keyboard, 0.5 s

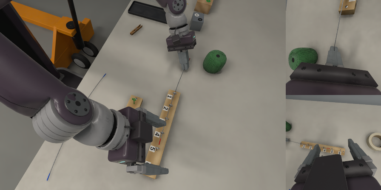R 50 402 76, 69 72 -5, -2 -5 -100, 94. L 185 556 412, 31 80 -52, -83 49 26, 0. Camera 577, 3 89 45, 100 -3 0

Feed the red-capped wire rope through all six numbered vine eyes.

R> d1 f1 s1 L> d4 r7 s1 i3 e2 l2 x1
